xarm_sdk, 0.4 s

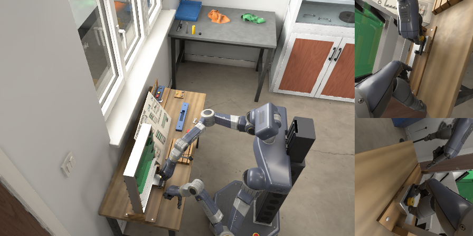R 593 124 61, 57 5 -82, -10 100 -1, 10, tips 12 28 124, 17 63 125, 6 43 65, -10 41 58, -21 40 53. L 502 288 96, 21 35 -91, -86 51 0, 71, tips 15 12 123, 15 -104 124, 6 -44 74, -10 -40 66, -21 -39 60. Base. Camera 309 996 1617, 14 -65 -74, -98 -20 -1
right.set_servo_cartesian([592.6, 123.8, 61.4, -179.5, 34.8, -174.1])
right.set_gripper_position(90)
right.move_thumb(11.9, 28.2, 124.1)
right.move_index(16.8, 63.5, 124.7)
right.move_middle(6.4, 43.3, 65.1)
right.move_ring(-9.8, 41.1, 58.0)
right.move_little(-21.4, 40.3, 53.0)
left.set_servo_cartesian([501.5, 287.6, 95.5, -179.8, 23.9, -120.3])
left.set_gripper_position(627)
left.move_thumb(14.6, 12.0, 122.5)
left.move_index(15.0, -103.9, 124.3)
left.move_middle(5.7, -43.7, 74.1)
left.move_ring(-9.8, -39.9, 65.7)
left.move_little(-21.5, -39.5, 59.7)
base.move(0.0, 0.0, 0.0)

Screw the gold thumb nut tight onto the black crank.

right.set_servo_cartesian([592.5, 125.1, 61.7, -179.3, 35.1, -197.5])
right.set_gripper_position(0)
right.move_thumb(20.5, 49.7, 117.0)
right.move_index(18.0, 45.2, 118.6)
right.move_middle(6.4, 44.5, 62.7)
right.move_ring(-9.8, 42.3, 55.6)
right.move_little(-21.4, 41.3, 51.4)
left.set_servo_cartesian([501.6, 287.7, 95.4, -179.8, 23.9, -120.3])
left.set_gripper_position(625)
left.move_thumb(14.7, 12.1, 122.5)
left.move_index(15.0, -105.7, 123.6)
left.move_middle(5.7, -43.7, 74.2)
left.move_ring(-9.8, -39.8, 65.7)
left.move_little(-21.3, -39.5, 59.7)
